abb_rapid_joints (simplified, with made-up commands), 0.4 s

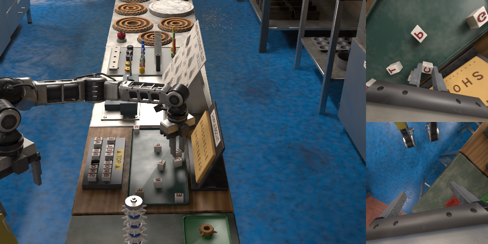R joints 112 14 -87 89 -68 98 -103, 404 -2 230, 0 0 -100, 0 100 0, 110. L joints 46 72 -34 61 72 -96 -34, 401 614 34, 0 1 -100, 26 97 1, 25. Torso joints 325. Base. Camera 1329 -547 1020, -53 68 -51, 78 62 2
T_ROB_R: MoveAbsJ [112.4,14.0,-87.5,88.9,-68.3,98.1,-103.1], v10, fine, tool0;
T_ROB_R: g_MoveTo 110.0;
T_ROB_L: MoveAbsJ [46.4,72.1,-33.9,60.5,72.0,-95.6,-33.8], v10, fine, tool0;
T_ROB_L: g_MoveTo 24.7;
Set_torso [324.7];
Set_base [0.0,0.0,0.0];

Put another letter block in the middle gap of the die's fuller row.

T_ROB_R: MoveAbsJ [112.4,14.0,-87.4,88.9,-68.3,98.1,-103.0], v10, fine, tool0;
T_ROB_L: MoveAbsJ [45.7,77.1,-31.9,69.3,75.8,-99.9,-31.9], v150, fine, tool0;
T_ROB_L: g_MoveTo 0.0;
Set_base [-0.3,0.0,0.0];
